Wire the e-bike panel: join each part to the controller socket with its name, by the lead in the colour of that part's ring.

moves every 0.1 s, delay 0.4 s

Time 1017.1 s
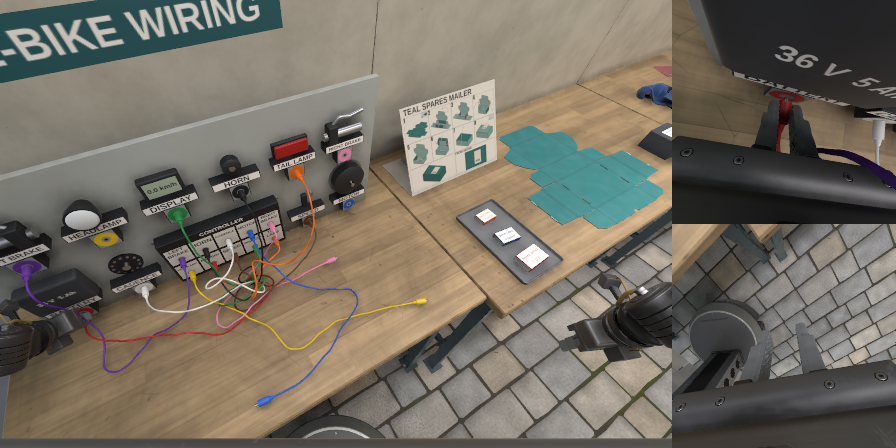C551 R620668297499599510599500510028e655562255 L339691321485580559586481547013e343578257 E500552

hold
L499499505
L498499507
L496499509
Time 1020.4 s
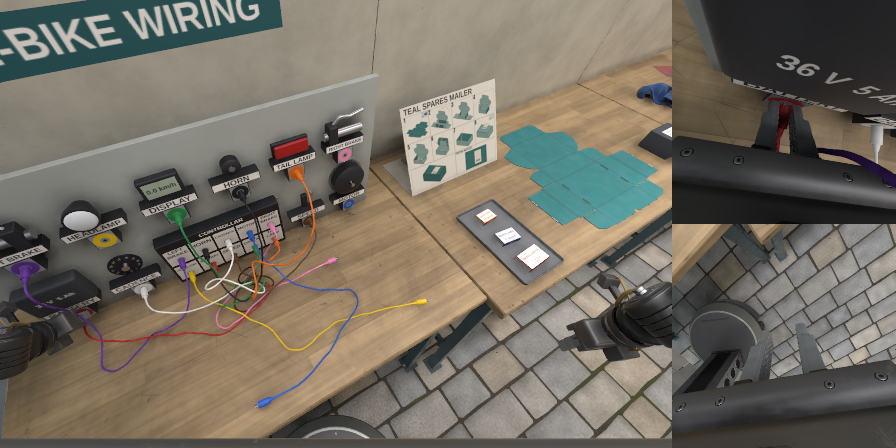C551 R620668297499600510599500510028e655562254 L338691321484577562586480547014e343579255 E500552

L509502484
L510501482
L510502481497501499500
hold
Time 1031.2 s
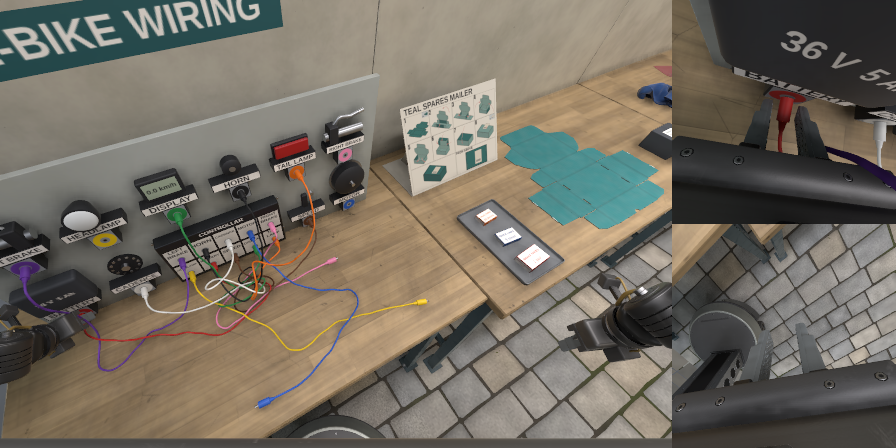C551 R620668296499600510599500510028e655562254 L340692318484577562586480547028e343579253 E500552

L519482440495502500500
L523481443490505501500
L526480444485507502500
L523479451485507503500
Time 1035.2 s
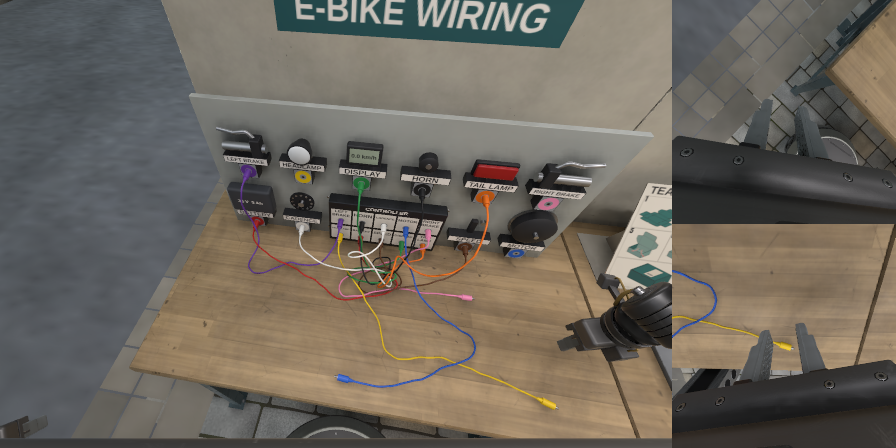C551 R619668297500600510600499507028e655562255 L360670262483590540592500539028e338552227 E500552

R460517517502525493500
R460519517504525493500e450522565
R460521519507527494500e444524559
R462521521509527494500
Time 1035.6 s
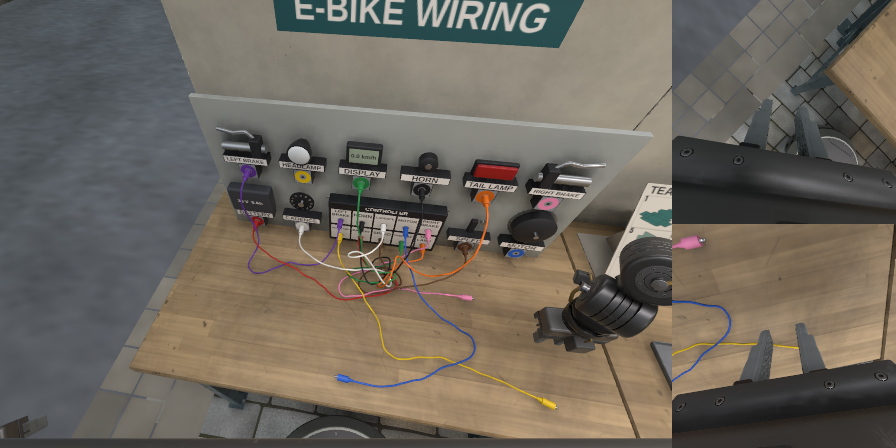C551 R609672302510599507598491482028e649566272 L360670262483590540592500539028e338552227 E500552

R466520524513527493500
R472519526516527491500
R479516528519527489500e429520536
R487513529519527488500e425511533
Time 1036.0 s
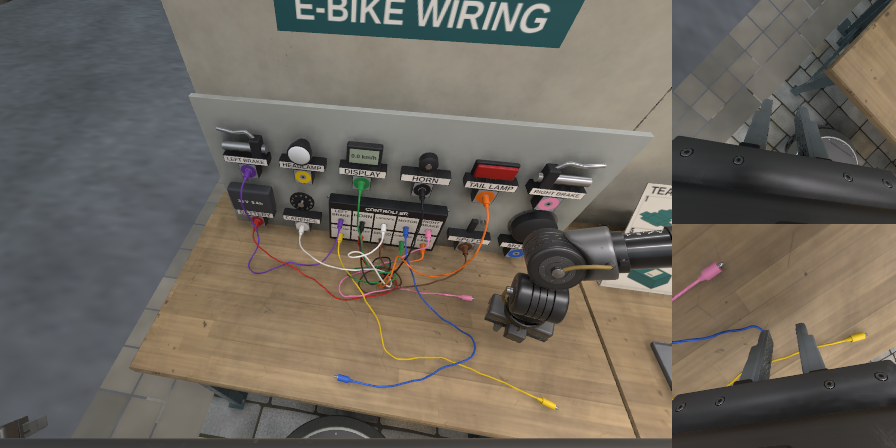C551 R593680309522597508584485448028e630575298 L360670262483590540592500539028e338552227 E500552

R495510532517525488500e433509524
R501508531513522489500e449509513
R503507524508515493500e466505507
R503505516504508497500e479502504
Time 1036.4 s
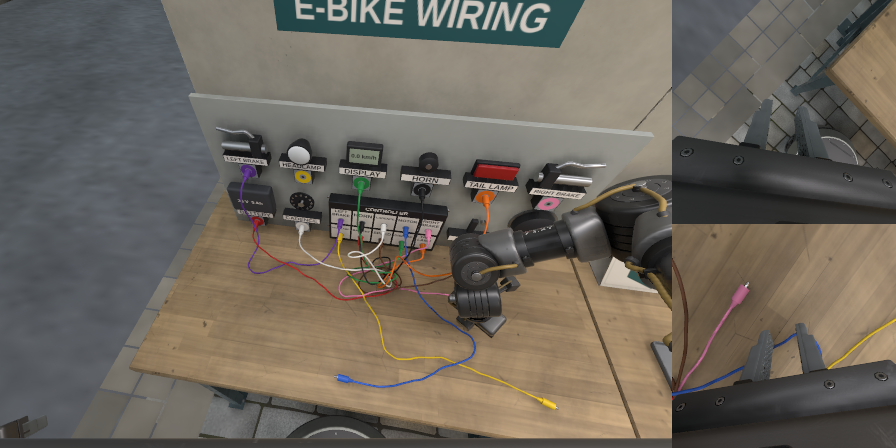C551 R582688320539590518558491419028e605585313 L360670262483590540592500539028e338552227 E500552

R502503507e492499502
R501501502501501500500
hold
hold
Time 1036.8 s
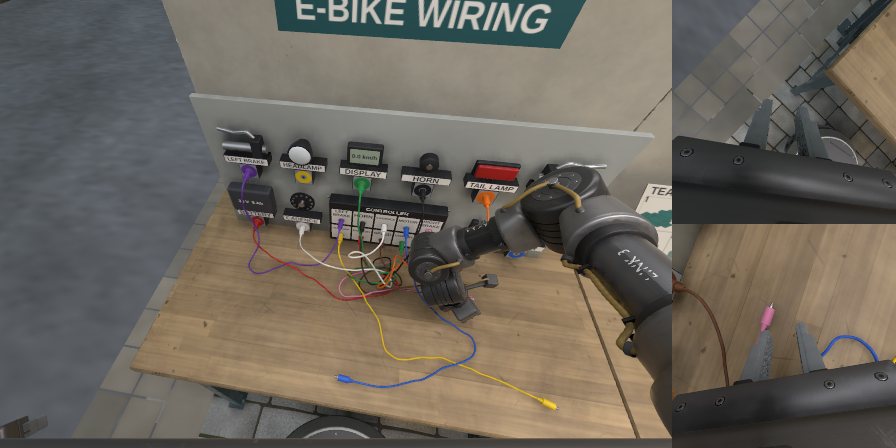C551 R582691330554582520535499406028e583588320 L360670262483590540592500539028e339552226 E500552

hold
R501501504500500500505
R502504509500501500500
R504508512
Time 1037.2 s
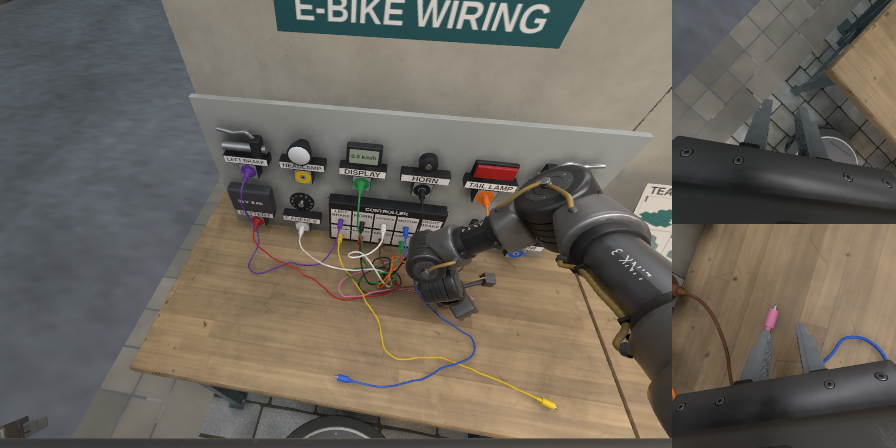C551 R582692332556581519532500405028e581588321 L360670262483590540592500539028e338552227 E500552

R506511512500501500500
R509514510500501500500
R511516508e505513494
R511515506e508513493
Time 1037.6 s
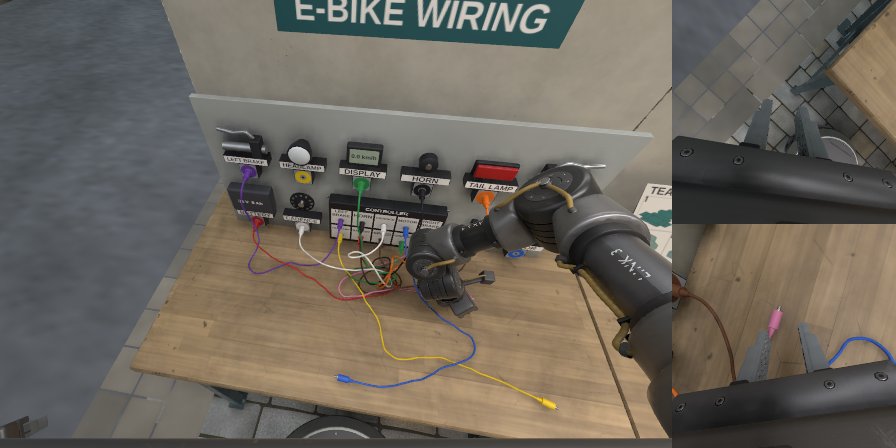C551 R583693334556581519532500405033e581589321 L360670262483590540592500539028e338552227 E500552

R509512503e508511494
R507508502e505507496
R504506501
hold
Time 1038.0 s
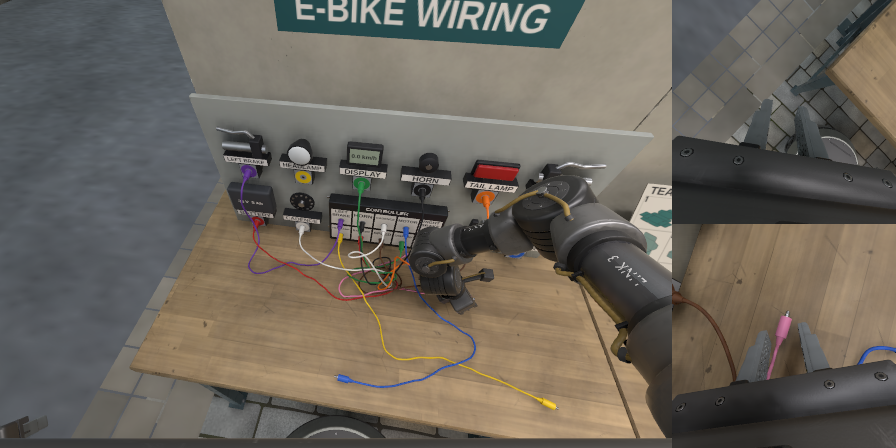C551 R586698338556581518531500405033e581592319 L360670262483590540592500539028e338552227 E500552

hold
hold
R500500500500500500467
hold
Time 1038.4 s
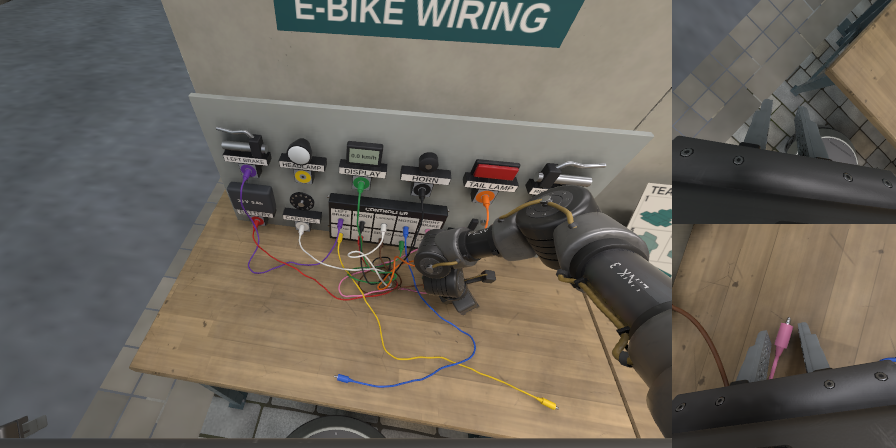C551 R589701339556581518531500405033e583595318 L360670262483590540592500539028e338552226 E500552

hold
hold
hold
hold
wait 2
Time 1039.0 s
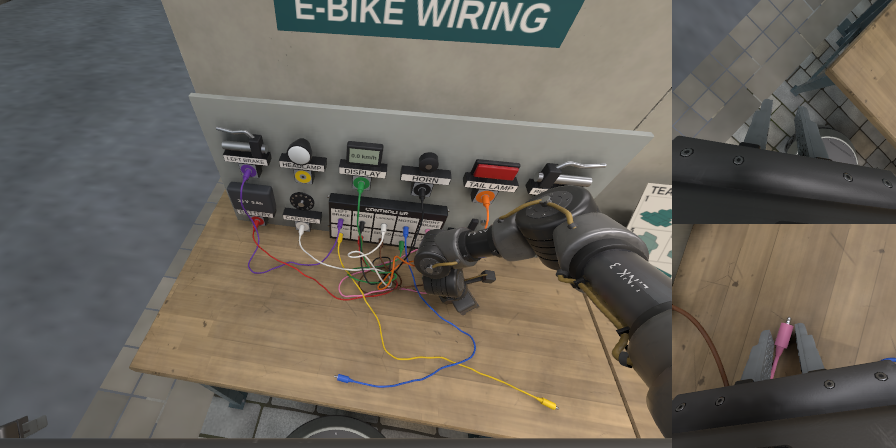C551 R589701339556581518531500405020e583595318 L360670262483590540592500539028e338552227 E500552

R505497496
R509494490500499501500
R511488481499496502500
R511483472497491504500
R505475468495485506500e543477493
R499468471493480508500e550473489
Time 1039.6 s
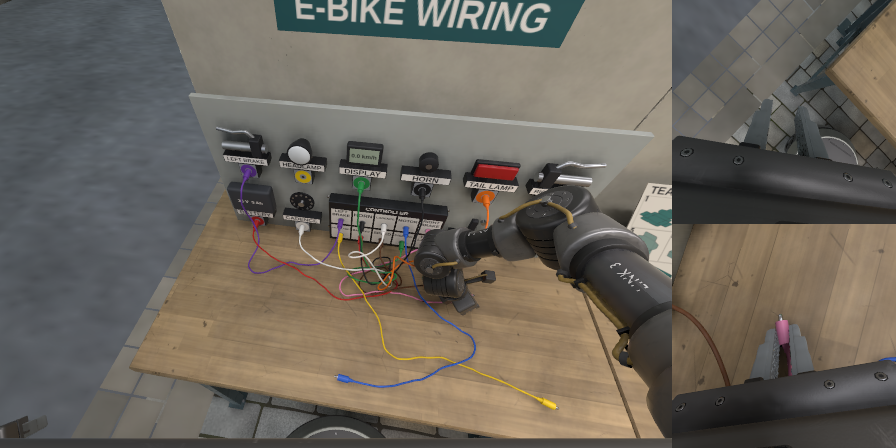C551 R589701338556581518531500405014e584595318 L360670262483590540592500539028e338552226 E500552

R500458481491475509500e555464484
R507451493491472507500e563459476
R518448506494472504500
R527450516498474501500e560462460
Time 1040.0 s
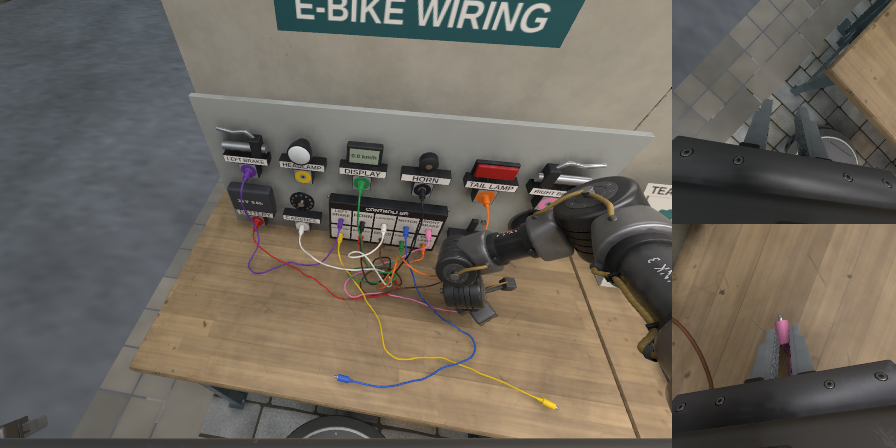C551 R593695329549584522542499409014e597588316 L360670262483590540592500539028e338552226 E500552

R532453523502476498500e555469455
R534455527505478496500e548474453
R534457531507480496500
R532460533508482496500
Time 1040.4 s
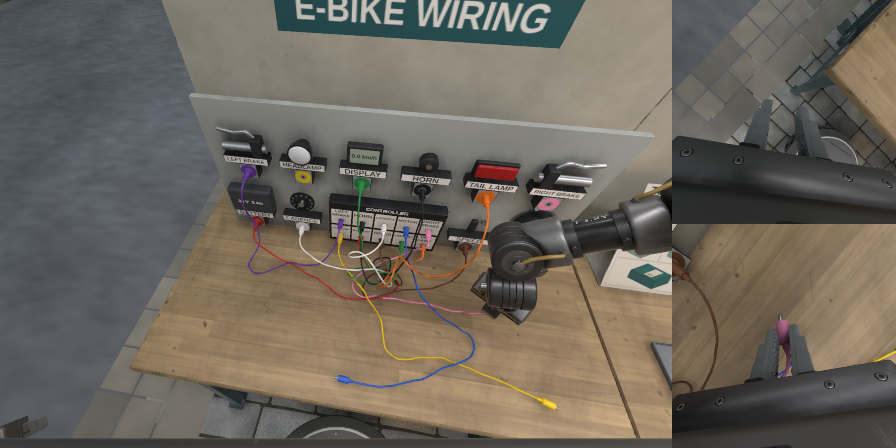C551 R595676325532591527572495431014e620573307 L360670262483590540592500539028e338552227 E500552

R530461537509482496500
R528463541510482497500
R523468543508484498500
R517475541506487499500
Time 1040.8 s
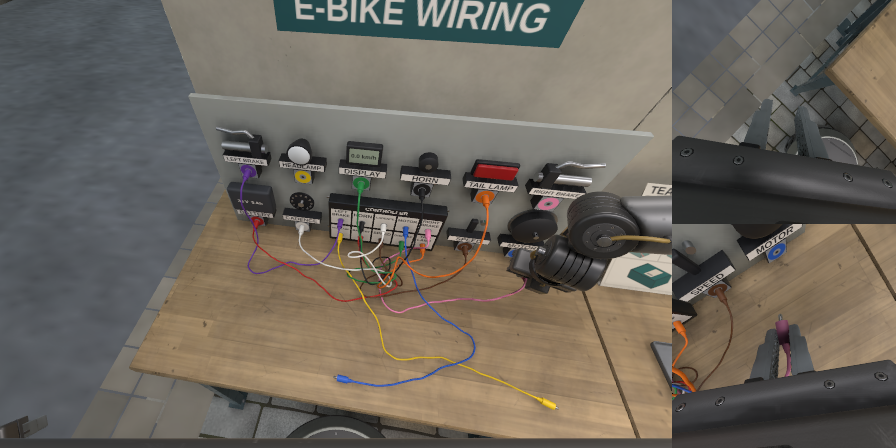C551 R608658335525588540589495456014e640561289 L360670262483590540592500539028e338552227 E500552

R510484533504492499500
R505492522
R501496511501499500500
hold
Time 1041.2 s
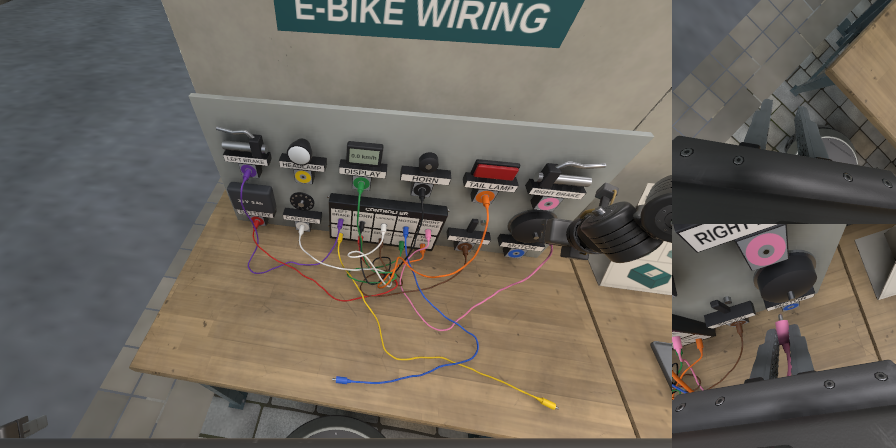C551 R619643351517581556597495477014e649557274 L360670262483590540592500539028e338552227 E500552

hold
hold
hold
R501501503
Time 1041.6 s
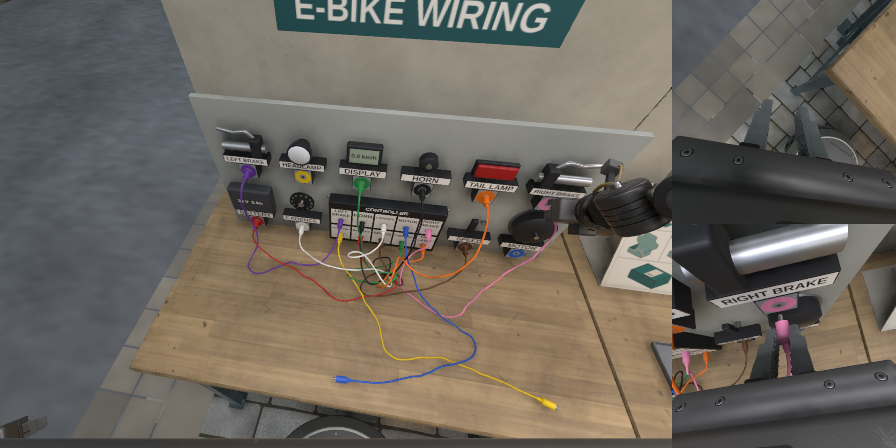C551 R622638360514579559599495484014e649557274 L360670262483590540592500539028e338552226 E500552

R501501506
R501500508
R502500508
R502500508
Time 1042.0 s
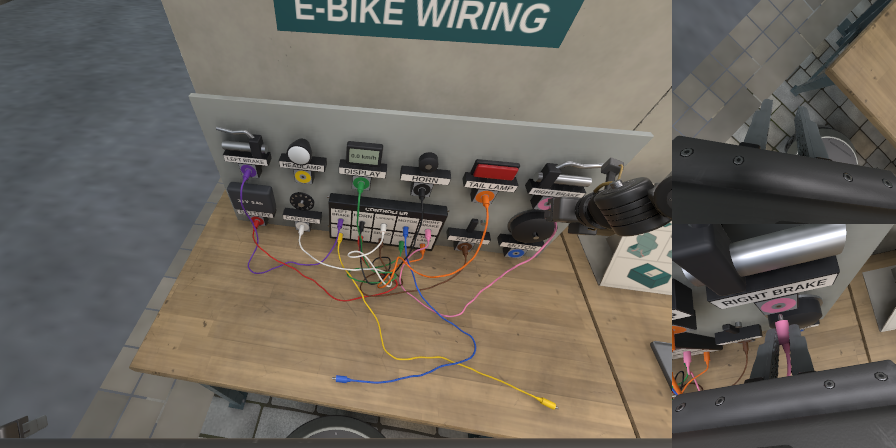C551 R622638361513579560599495484014e649557274 L360670262483590540592500539028e338552227 E500552

R502500509e496496508
R502500512
R503500514
R503500513
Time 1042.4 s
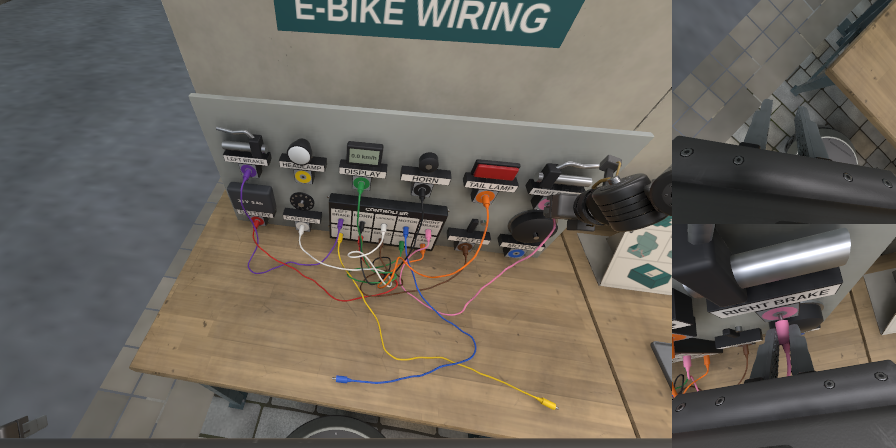C551 R623638363513579560599495484014e648557276 L360670262483590540592500539028e338552227 E500552

R502500510
R501500504 L501500502
R500500498
R500500497
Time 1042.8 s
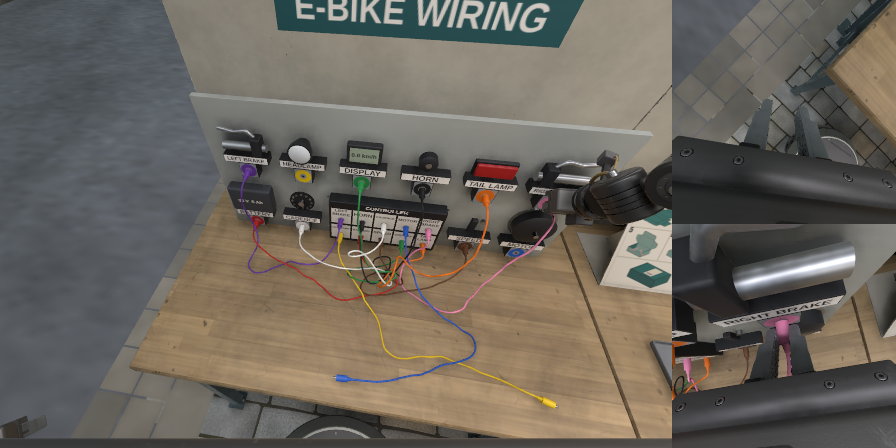C551 R623638367513580559599495485014e647555280 L360670262483590540592500539028e339552227 E500552

hold
R500500497 L499500499
hold
hold
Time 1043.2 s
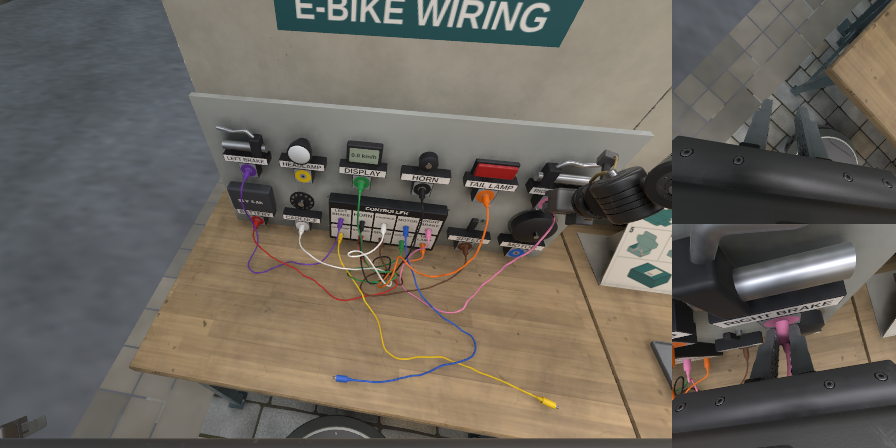C551 R623638365513580559599495484014e647555278 L359669262483590540592500539028e338552226 E500552

R499500499499500500514
hold
R500500500
R500499499
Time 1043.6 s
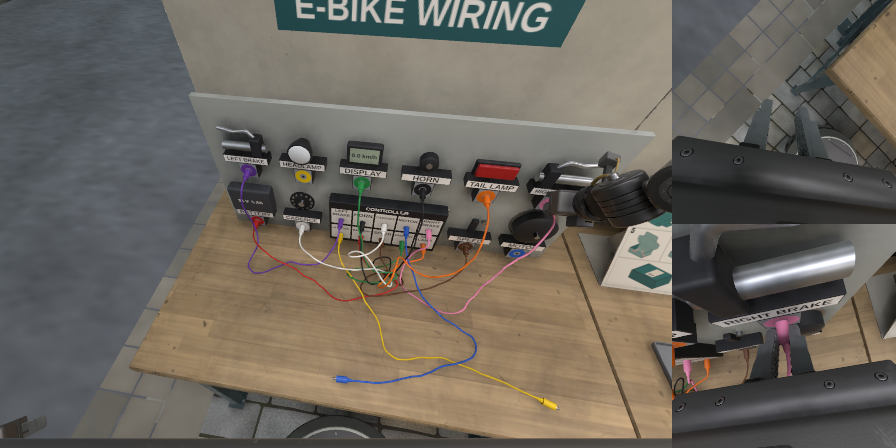C551 R623638365514579560599495484014e647556277 L360670262483590540592500539028e338551226 E500552

R499498492
R497497481
R494494465
R490492451500499500500
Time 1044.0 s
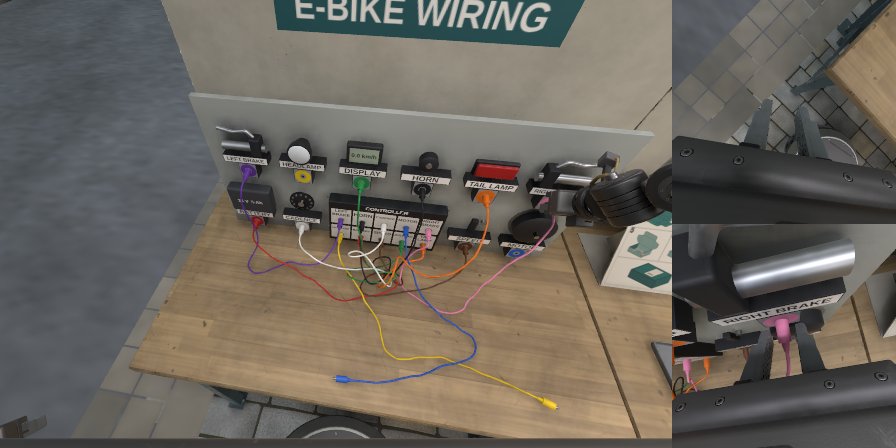C551 R623638365514579559599495484028e647556278 L359669262483590540592500539028e338551226 E500552

R483495443500497500500
R474502442498494501500
R460515450492485502500e505502487
R448526460487476503500e497502505
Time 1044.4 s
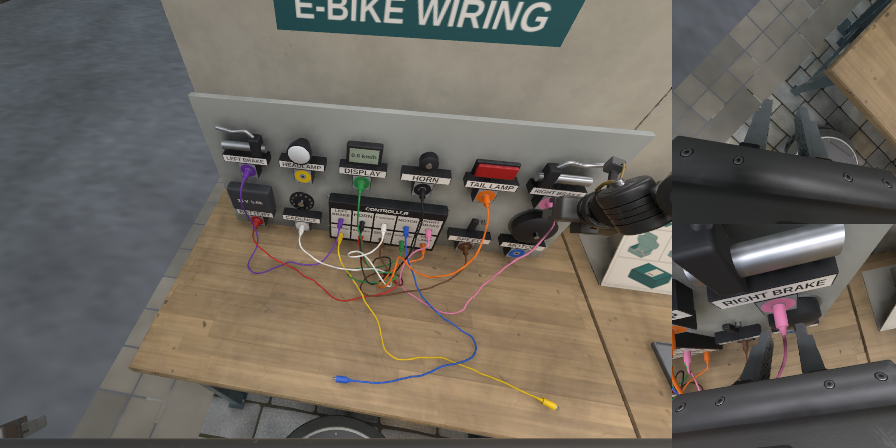C551 R622637358514579559599495484028e649555272 L359669262483590540592500539028e338551226 E500552

R442532469485472503500e492502523
R440535470485472502500
R440534470487473500500
R440534469489473499500
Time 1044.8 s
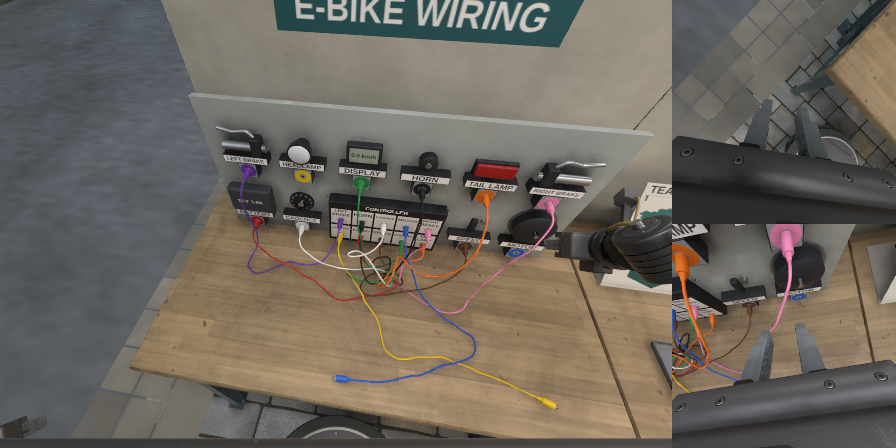C551 R612638336507582557600496494028e654557261 L359670262483590540592500539028e338552227 E500552

R441532470492474499500
R441531471495475500500e470523544
R441530471498476501500e468527540
R442530471500476501500
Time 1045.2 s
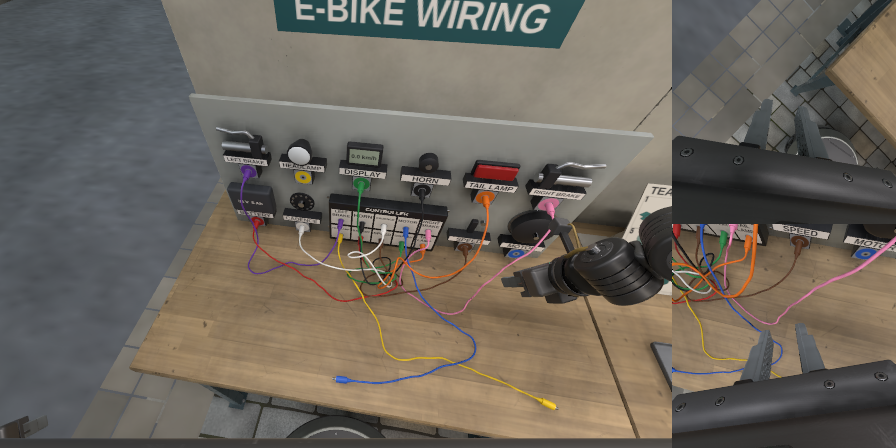C551 R588651323487591539595500532028e649560273 L359670262483590540592500539028e338552227 E500552

R441528471502476503500
R440527472503476504500
R440526472504476506500
R440525472505476508500e472547503
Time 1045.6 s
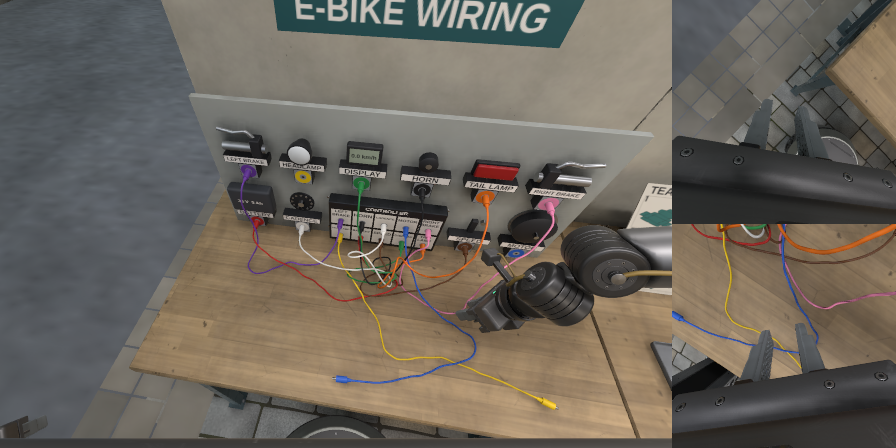C551 R564664312477594525578503563028e637568291 L359670262483590540592500539028e338552226 E500552

R441524473506476510500e475546496
R441524474506477511500e474544495
R447523478505479511500
R455522482504481510500
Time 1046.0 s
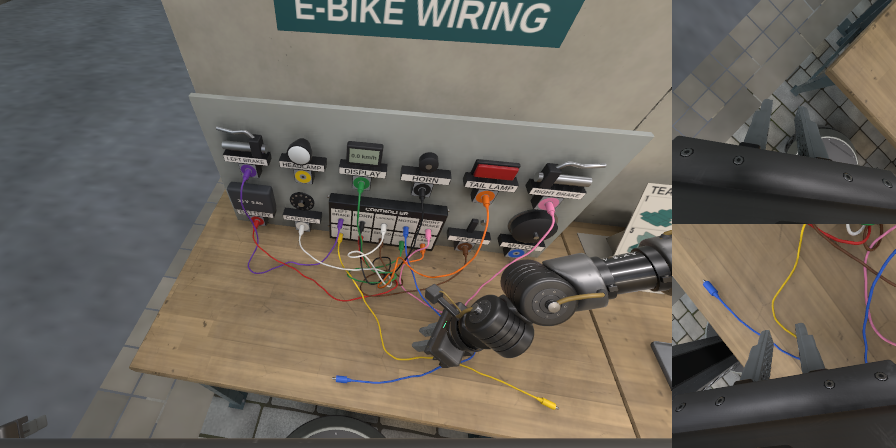C551 R543674302467592519556503583028e624586300 L359670262483590540592500539028e338552226 E500552

R469519490503487507500
R483514496
R494508500
R499503500500500501500
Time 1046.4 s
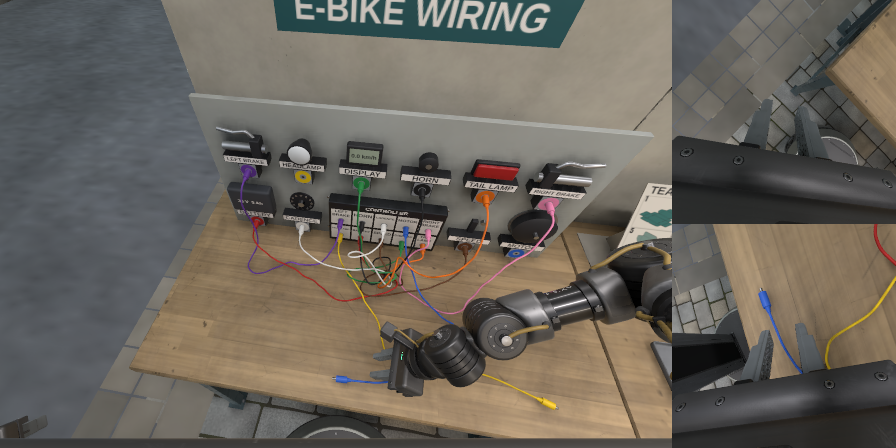C551 R517685289448585511522501597028e612603299 L359670262483590540592500539028e338552227 E500552

hold
hold
hold
R493510501
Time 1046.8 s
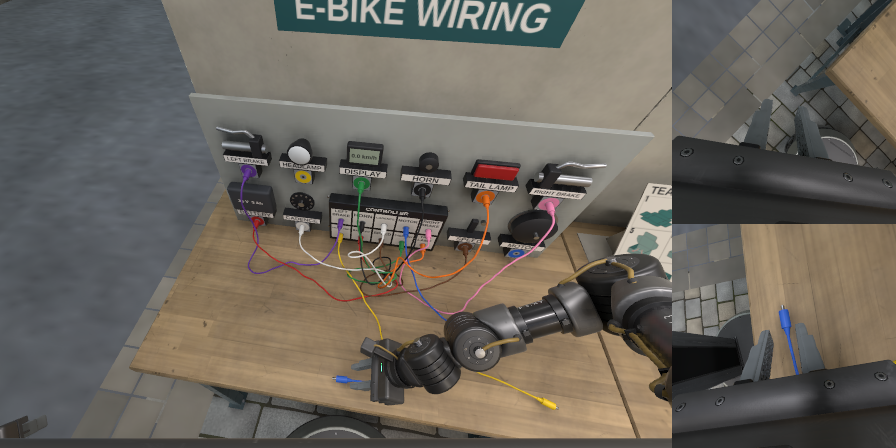C551 R508691286442581507511500599028e606610298 L360670262483590540592500539028e338552226 E500552

R487519502
R484522502
R487519502
R490513501
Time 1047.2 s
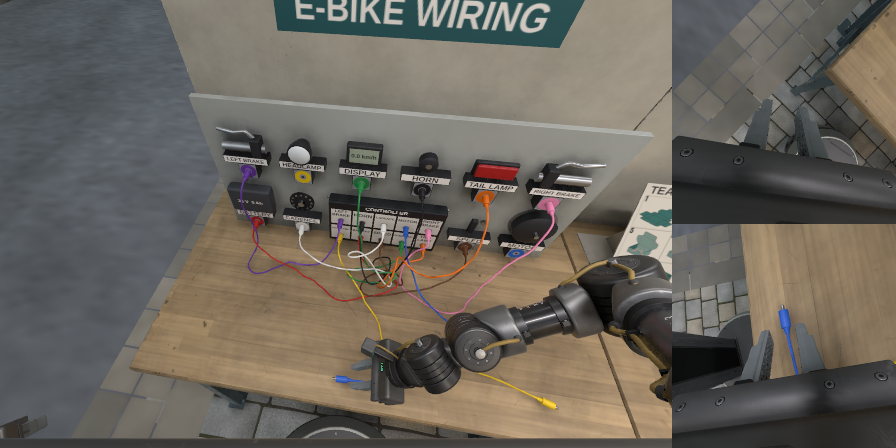C551 R508691286441581507511500599028e607610298 L359670262483590540592500539028e338552227 E500552

R495508500
R497504500
hold
hold
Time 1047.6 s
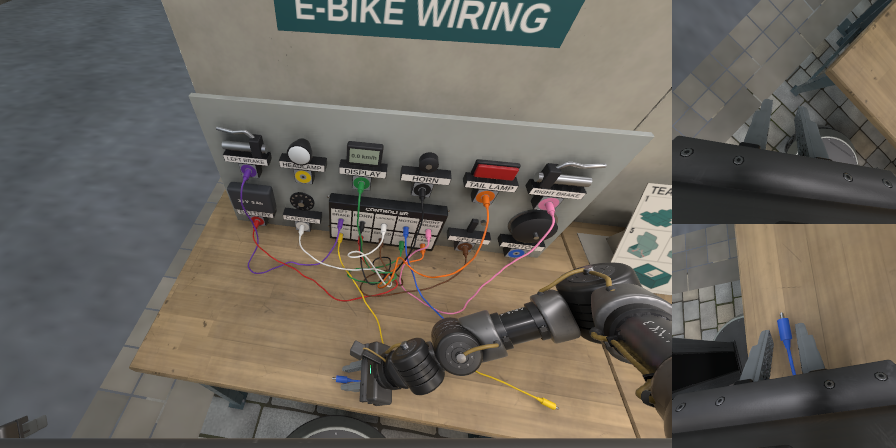C551 R502699287441581506511500599028e600616297 L360670262483590540592500539028e338552226 E500552

R500500500500500500472
hold
hold
R501500500
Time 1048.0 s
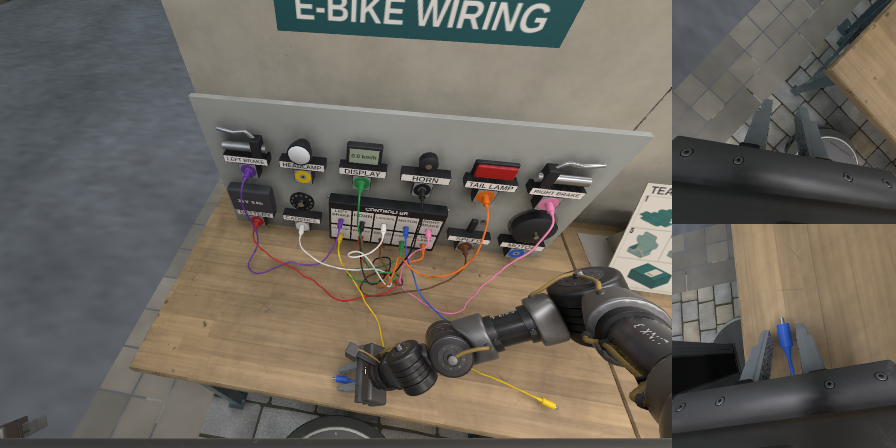C551 R500701287441581506511500599028e598617297 L359670262483590540592500539028e338552227 E500552

hold
hold
hold
R501492501
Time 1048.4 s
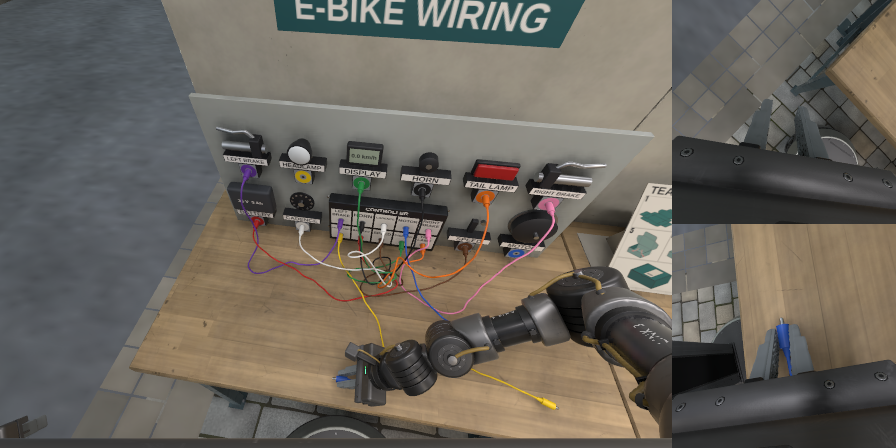C551 R501701287441581506511500599013e598617297 L359670262483590540592500539028e338552227 E500552

R503482502
R508466504499501499500e510477515
R513454505497502498500
R521446509495505496500
R529445510493509494500
R537449510490513492500
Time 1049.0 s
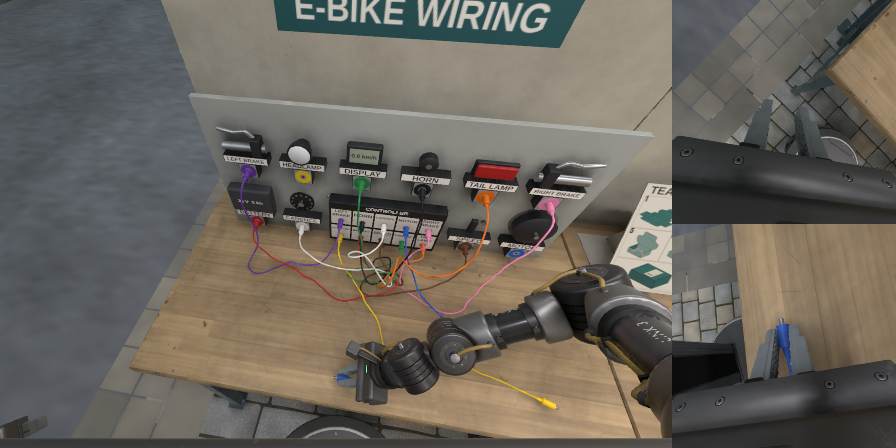C551 R501698288441581507511500599013e600615298 L360670262483590540592500539028e338552227 E500552

R544455510487515492500e517438519
R552462510485517491500
R558468509483518491500
R563474508482520493500
